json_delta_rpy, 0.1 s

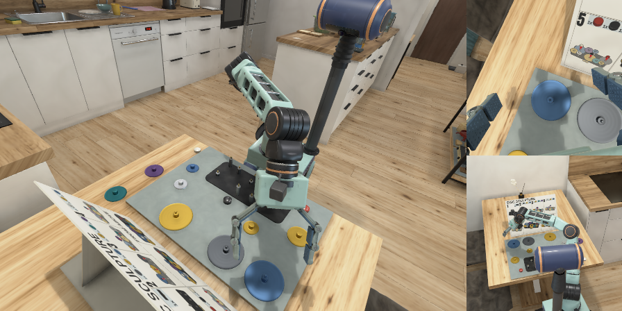R 642 242 901, 44 27 -86, 52 -85 0, 138. Base. Camera 931 282 1372, -69 -38 -61, -54 84 9

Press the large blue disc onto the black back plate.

{"arm": {"position": {"x": 0.2, "y": 0.1, "z": -7.5}}}
